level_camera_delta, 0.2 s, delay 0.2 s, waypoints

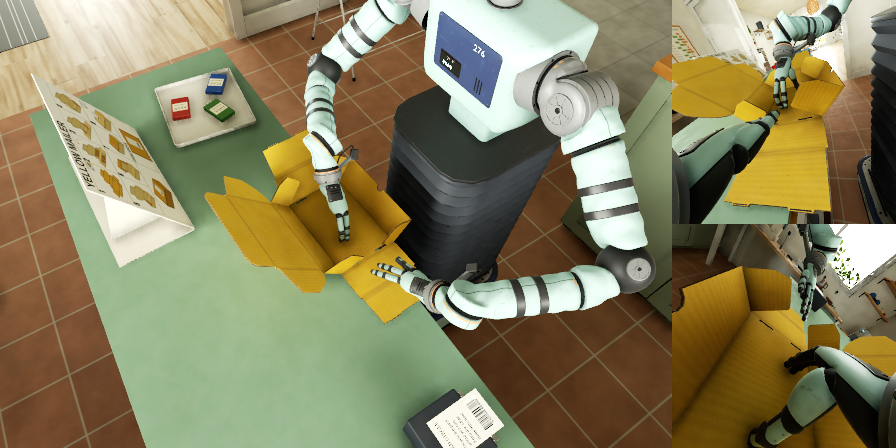R -1 942 649, 0 100 -2, 25 -2 -97, 81, tips 13 -7 103, 18 90 104, 3 90 105. L 162 930 470, 10 92 38, 91 6 -40, 25, tips 46 -87 62, 22 -121 81, 4 -129 86. Base. Camera 1775, -1 83 56, 100 1 0

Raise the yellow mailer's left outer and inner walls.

R499506501503500500499t500502500i500500500m498499501 L560512506482492519501t499500500i501500501m500499500 B500500500
